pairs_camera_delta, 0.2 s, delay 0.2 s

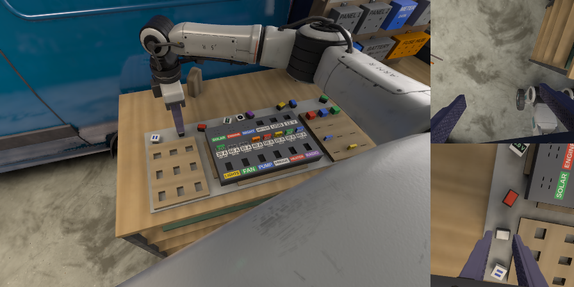R -113 -63 598, 0 60 80, 30 76 -57, 35. L -484 148 176, 0 60 80, 77 -51 38, 128. Base. Head -28 53. Camera 505, 0 -59 -80

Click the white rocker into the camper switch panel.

R: position x=+1 y=+16 z=+21 rotation rx=+0.0 ry=-0.3 rz=-0.4 | L: position x=+0 y=+0 z=+0 | base forward=+0 left=+0 turn_left=+0.0 | head pan=-0.1 tilt=+0.0
